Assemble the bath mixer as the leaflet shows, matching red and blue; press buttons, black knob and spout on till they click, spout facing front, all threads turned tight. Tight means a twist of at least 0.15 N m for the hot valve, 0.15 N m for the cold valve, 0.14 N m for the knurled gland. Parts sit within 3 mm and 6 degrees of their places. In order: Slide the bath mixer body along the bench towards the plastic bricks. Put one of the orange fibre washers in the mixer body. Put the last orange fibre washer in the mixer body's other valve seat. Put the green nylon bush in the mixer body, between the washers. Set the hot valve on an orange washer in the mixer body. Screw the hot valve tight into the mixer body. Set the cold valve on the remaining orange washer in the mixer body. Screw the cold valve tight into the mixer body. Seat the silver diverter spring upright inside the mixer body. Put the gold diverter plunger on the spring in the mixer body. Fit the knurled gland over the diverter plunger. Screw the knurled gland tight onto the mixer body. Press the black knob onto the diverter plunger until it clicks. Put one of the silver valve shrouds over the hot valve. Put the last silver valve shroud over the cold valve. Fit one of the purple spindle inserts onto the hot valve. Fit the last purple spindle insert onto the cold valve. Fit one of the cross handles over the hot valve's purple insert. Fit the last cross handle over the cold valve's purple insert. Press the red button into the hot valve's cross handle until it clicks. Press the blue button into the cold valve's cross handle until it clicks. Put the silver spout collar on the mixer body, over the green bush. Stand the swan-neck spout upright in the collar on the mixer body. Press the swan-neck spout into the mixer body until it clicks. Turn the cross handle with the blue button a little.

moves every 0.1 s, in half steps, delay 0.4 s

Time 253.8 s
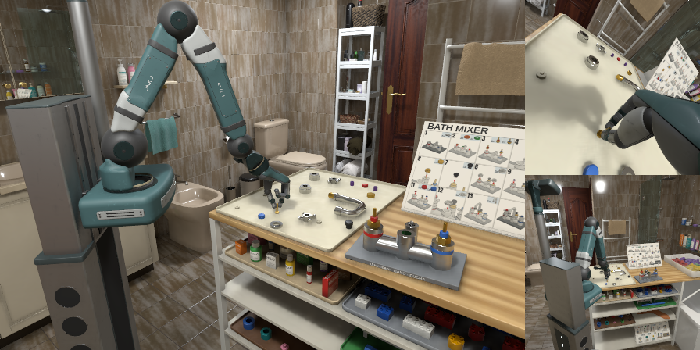C518 R508609510500600500595500531000t515538624i516555625m507544569e449475487

Rt500493500i499507500m500500502
Rt500494500
Rm499500502
Rt500499500m499500502
hold
R500498500
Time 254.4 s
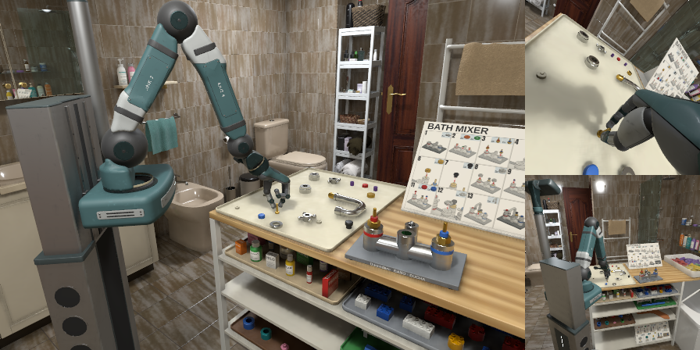C518 R508609510500600500595500531002t515534624i516559625m507544571e449475487

Rm500500501
hold
R500498500
R500494500
R500492500
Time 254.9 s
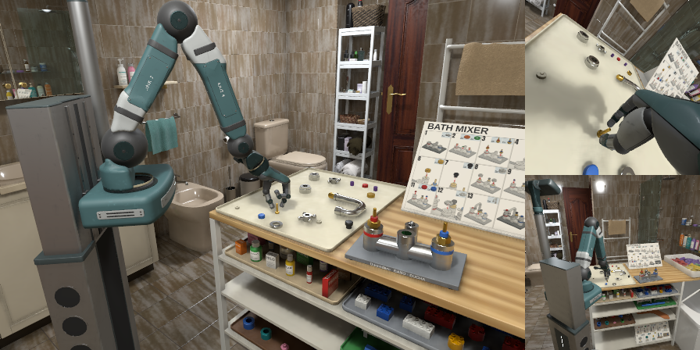C518 R508608510500600500595500531008t515530624i515563626m506544573e449475487

hold
hold
hold
Rt500499501i500502501m500500501
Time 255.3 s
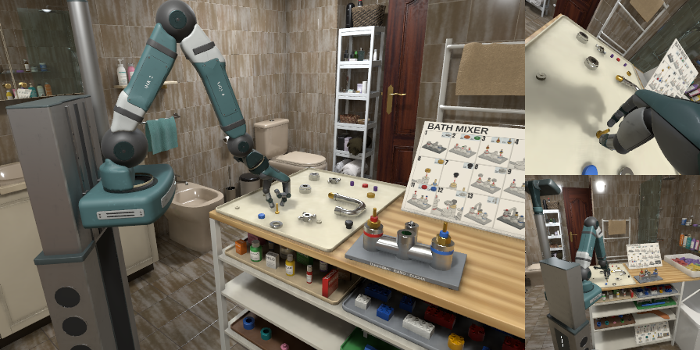C518 R508608510500600500595500531008t515530624i515563626m506544574e448475486

R500500498t500490502i500513502m500501512
Rt500475502i503527502m499513534
Rt500465499i506534499m499543547
Rt500467497i505529497m500553537
Ri506517496m502549516
Rm501527502
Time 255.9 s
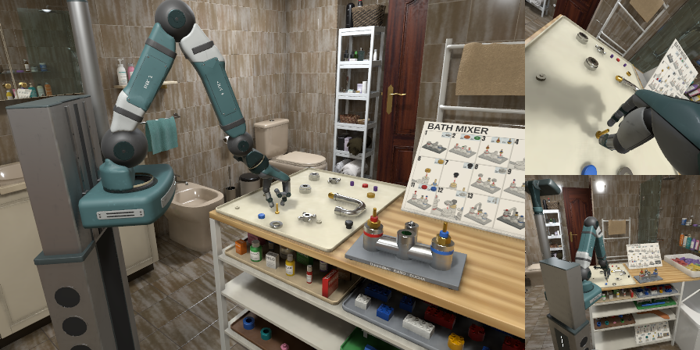C518 R508607510500600500595500531012t515528625i515567627m506543577e448474486

Rm501512500
hold
hold
R511478493500504500500t500508502i501498500m500496500
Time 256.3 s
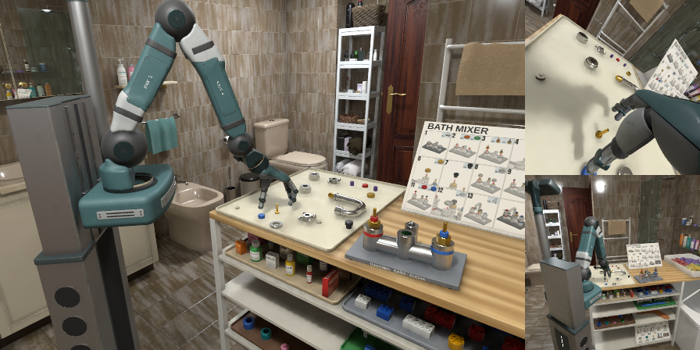C518 R508607510500600500595500531092t515491624i521603625m506594626e448474486

R526458482500508500500t500516502i501490500m500488500
R552458461500514498500t500515501
R576474441500518500500t500511500m500489500
R593482431500520500500t500509500i500493499m500489500
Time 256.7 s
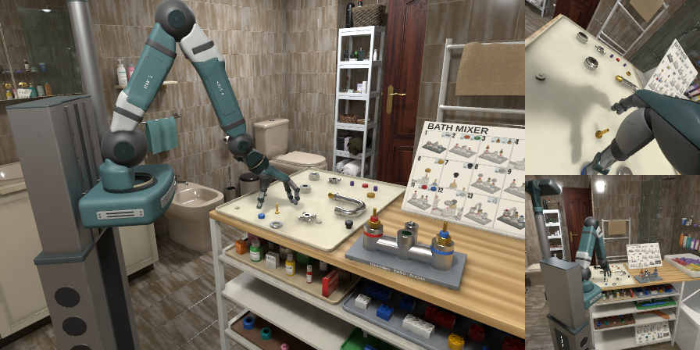C518 R508607510500600500595500531096t515488623i523602626m507606626e448474486

R595484429500520500500t500511500i500490500m500488500
R594484427500520500500t500511500i500489500m500488500
R594484427500518500500t500509500i500489500m500488500
R594484427498516498500t500509500i500488500m500487500
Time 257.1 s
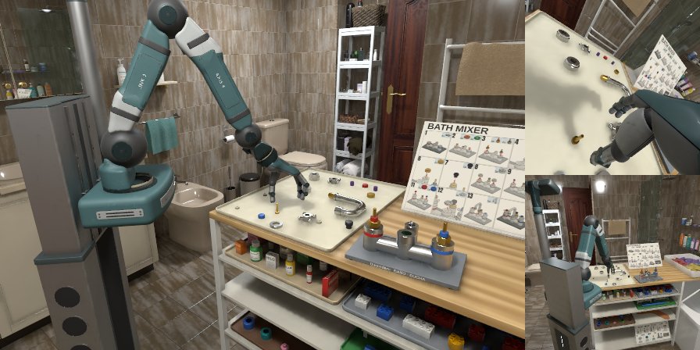C518 R518600503500600500597500522074t515504625i524592626m506594626e446473482

R594484427498516498500t500509500i500489500m500492500
R592484425500516498500t500503500i500494500m500494500
R594484427500514498500t500504500i500496500
R594484427498512498500t500503499i500497499m500497499
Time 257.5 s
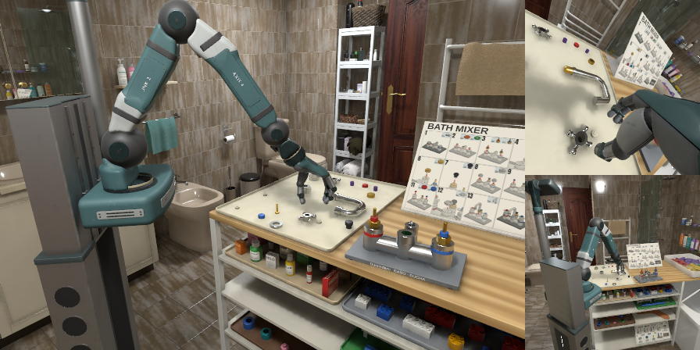C518 R538597489499600500600501508048t515516625i524580626m506579626e453476478

R591484429498512500500t500505499i499497499m500497499
R591484429500512500500t500502500i499500500m500499500
R591484429500510498500i500501500
R591484431498510498500t500499500
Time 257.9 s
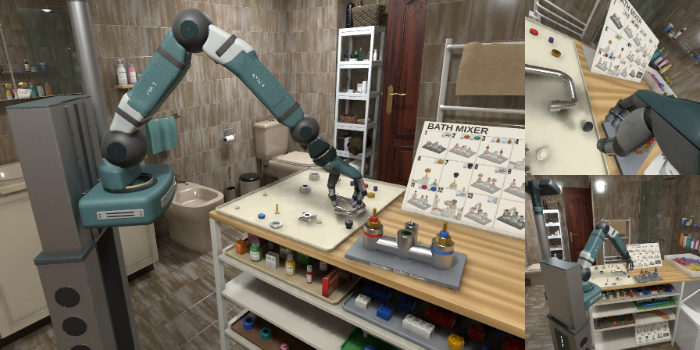C518 R557593474500600500600501497032t515522625i524569626m506570626e462482473

R585486434500508498500
R563496450500506498500
R539506470
R517506486
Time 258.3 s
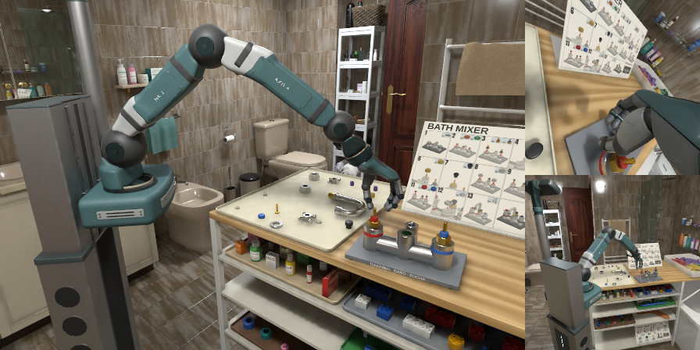C518 R576590460499600500599501489027t515526625i523568625m506568625e472492467

R505504494500500498500
hold
hold
hold
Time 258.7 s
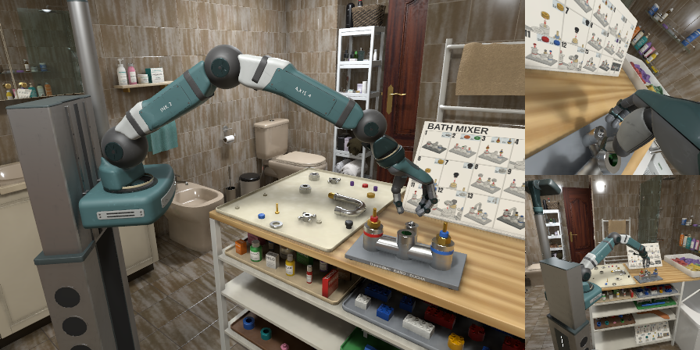C518 R590589450499600500599501485028t515525624i524568625m506568626e480503463

hold
hold
hold
R500500500500500500500
hold
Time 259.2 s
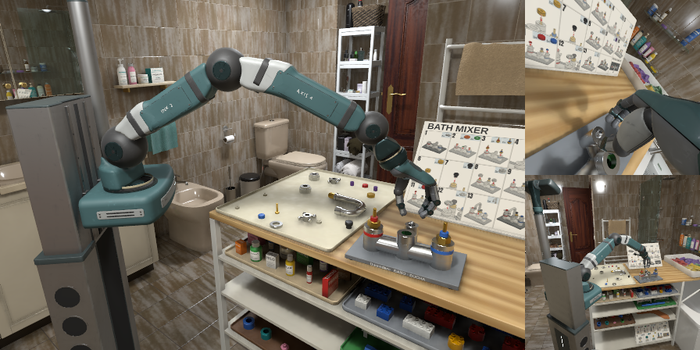C518 R590590449500600500599500485028t515525624i524568625m506568626e480504462

hold
R505510494
R507520489500502500500
R507528489
R507524493
R506516499
R506508501
R506504503
hold
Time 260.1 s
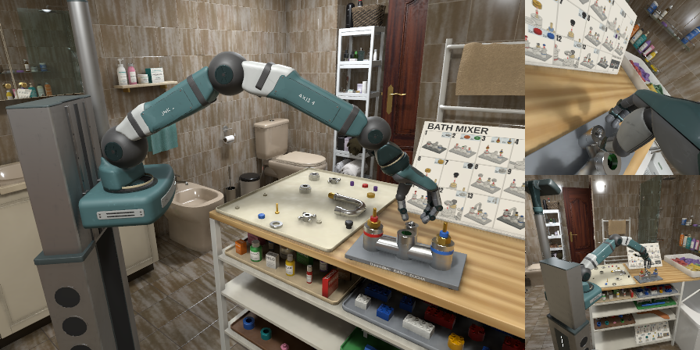C518 R591593447500600500599500484028t515525624i524568625m506568626e482506462

R504500500
R502500500
Rt501502500
hold
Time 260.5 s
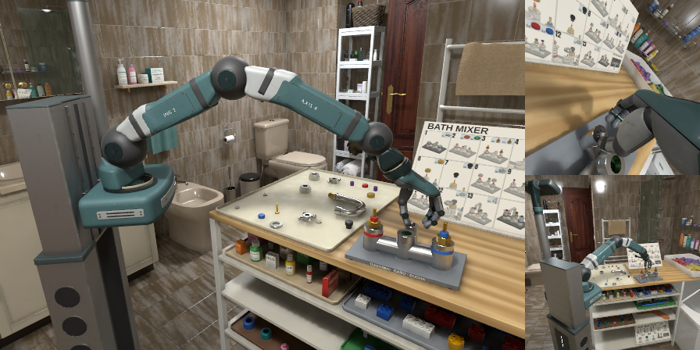C518 R592596447500600500599500484028t515525624i524568625m506568626e483509461

Rt501503500
hold
Rt501503500
hold
Rt501504500
R498500498t501504499
R494498497
R492492497
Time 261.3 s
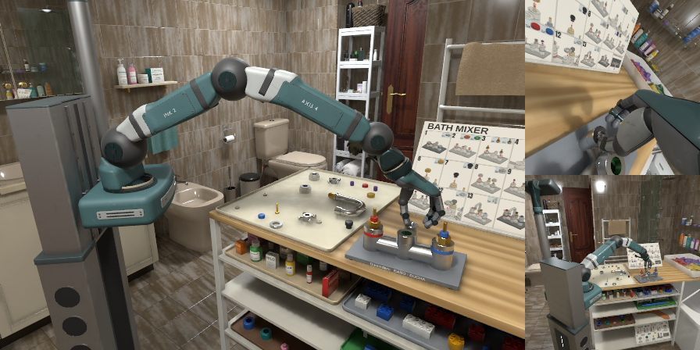C518 R593596447500600500599500484029t515524625i524568625m506568626e483509461

R492486497
R494490497t500499500
hold
Rt499498501
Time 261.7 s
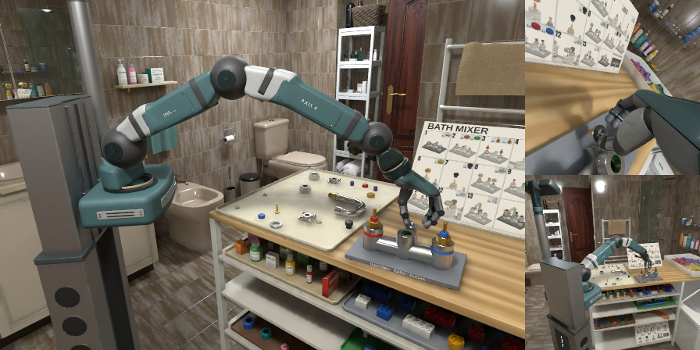C518 R592595447500600500599500484026t516527624i524568625m506568626e483508461

hold
Rt500499500
hold
hold
R498490504
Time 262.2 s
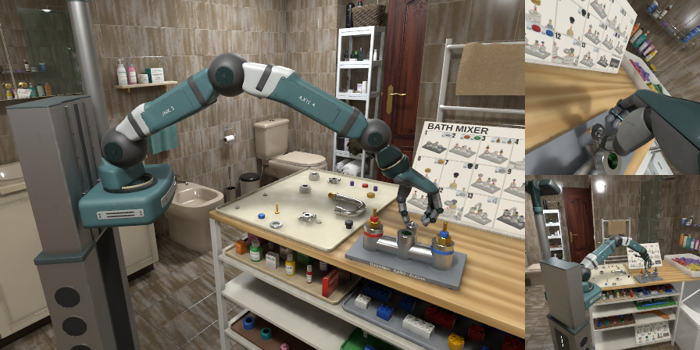C518 R591594447500600500599500484027t515525625i524568625m506568626e482506461

R495480510
R495474512
R495478512500498500500
R497486506
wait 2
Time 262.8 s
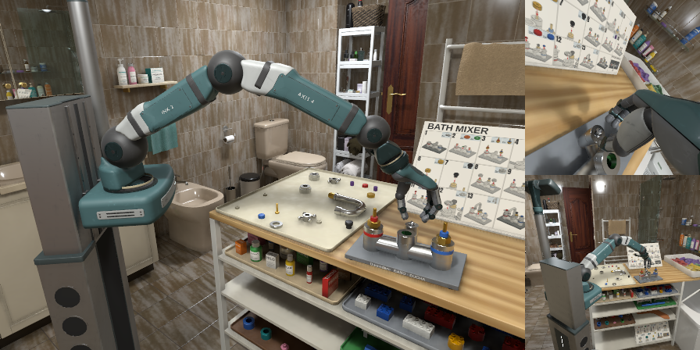C518 R591591448500600500599500484027t515525624i524568625m506568626e481505462

R500500500
hold
Rt500496501i500506502m500497498
Rt500486502i498516503m499484486
Rt500474501i497529501m499478469
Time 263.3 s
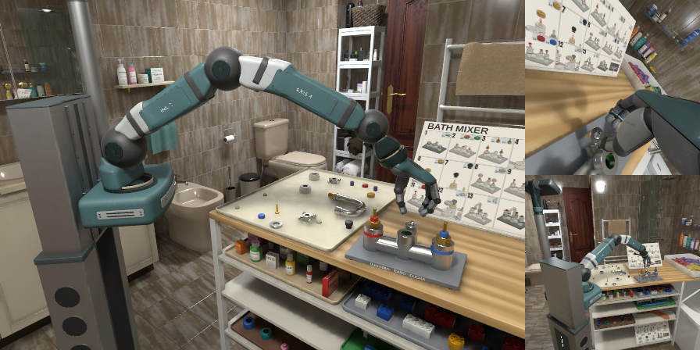C518 R590589449500600500599500484027t515525624i524568625m506568626e480503462

Rt500470498i494526498m500481459
Rt501479498i495520496m501491465
Rt500488498i494510497m501497483
Rt500494499i497506498m500499494
Rt499496499m500500496
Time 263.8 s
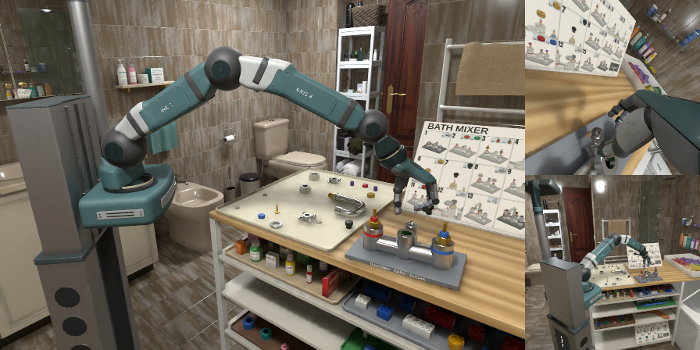C518 R590589449500600500599500484047t515507626i522591628m505548603e480503463

Rt500497499
Rt500509501i500495501
Rt500511501i499487501
Rt500515501i500487501
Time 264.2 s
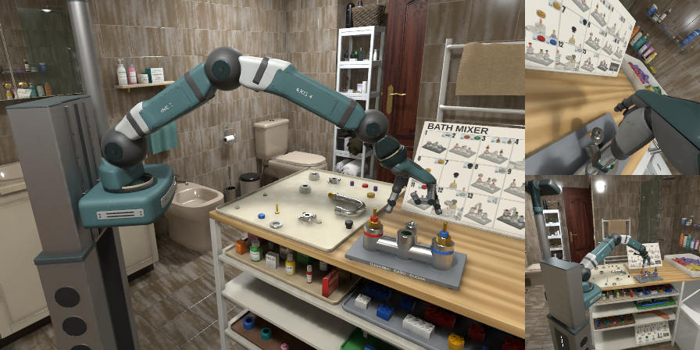C518 R590589449500600500599500484069t515490624i516605624m506543577e480503463

Rt500512500i500492499
Rt500512500i500492499
Rt500513500i500489500
Rt500513500i500488500
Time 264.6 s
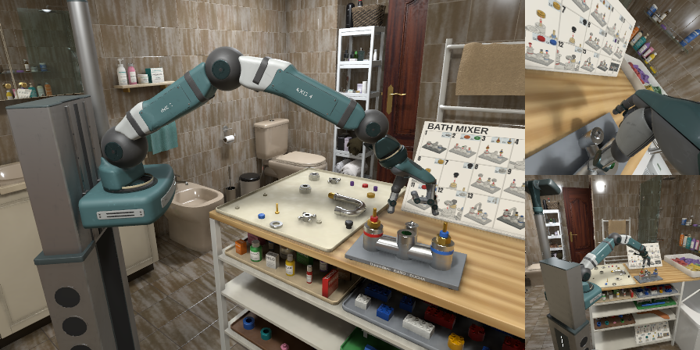C518 R590589449500600500599500484056t515498624i515594626m506543574e480503463

Rt500511500i500488500
Rt500509500i500489500
Rt500499500i500497500
Rt500502499i500496499m500500498
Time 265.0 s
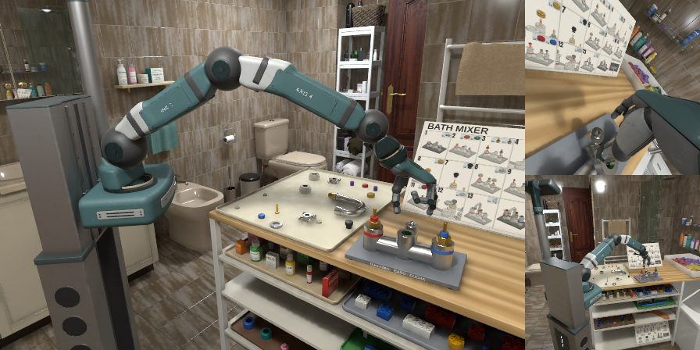C518 R590589449500600500599500484035t515513625i515582626m506543574e480503463

Rt500500499i500498500m500500501
Rt500504499i500495499m500500499
Rt500503500i500499500m500500501
Ri500498500
Rt500501501i500501501
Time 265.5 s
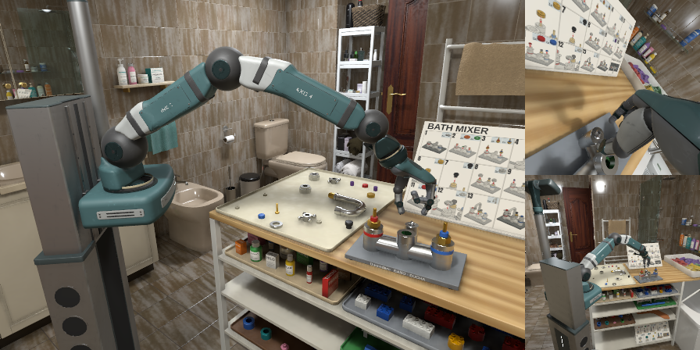C518 R590589449500600500599500484021t515521624i515571625m506543573e480503463

Rt500502500i500497500m500501500
Rt500499500i499500500m500501501
Rt499500500
R500500500504504498500t500499500i500501500
R500500498506510497500
R498500498508512497500
R498500498508512497500
R500500498508512497500
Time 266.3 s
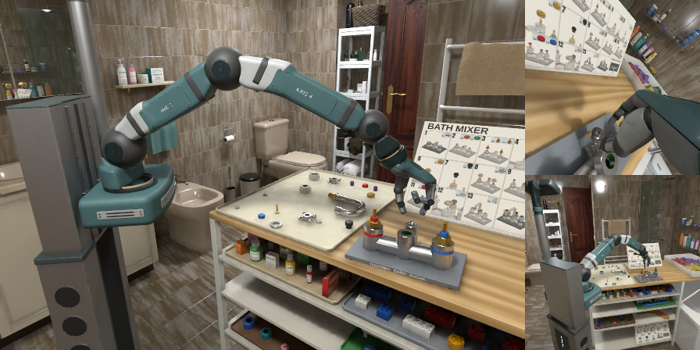C518 R590589449500600500599500484017t515524624i515569625m506544574e480503463

R500500498508512497500
R498502498508512497500
R498502498509512495500
R498502500509512495500
